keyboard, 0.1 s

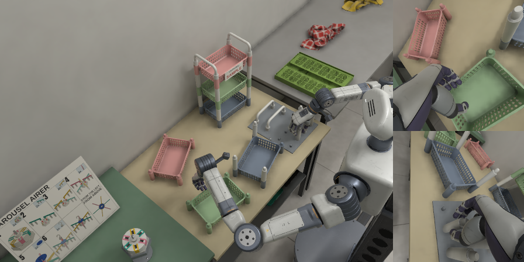R 379 1444 1161, 1 100 0, -99 1 -17, 25, tips 15 27 124, 24 66 125, 6 67 125, -10 40 66, -21 39 59. L -67 1400 832, 22 91 -35, 48 -41 -77, 42, tips 15 -19 124, 21 -75 125, 4 -75 125, -12 -76 122, -27 -78 109. Base. Camera 1508, -7 77 64, 100 9 0

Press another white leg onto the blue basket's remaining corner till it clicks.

R> x7 thumb 0 1 0 index 0 -1 0 middle 0 -1 0 L> a2 f7 w9
